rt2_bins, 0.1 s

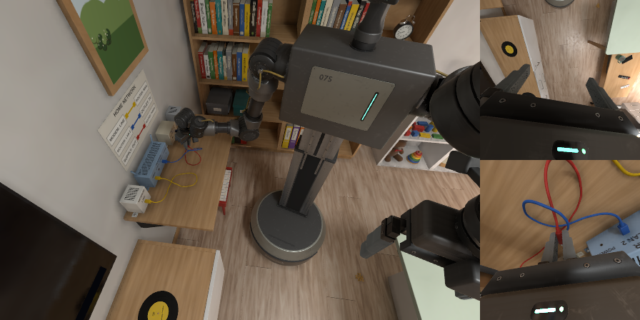R 145 -641 72, -1 -16 -99, 98 -20 2, 11. L 589 143 636, 0 0 -100, 0 100 0, 110. Base. Camera 754 -43 969, -56 -26 -79, -42 91 0

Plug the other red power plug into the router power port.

0 140 122 127 132 129 152 255 128 128 128 128 128 128 0 128 128 128
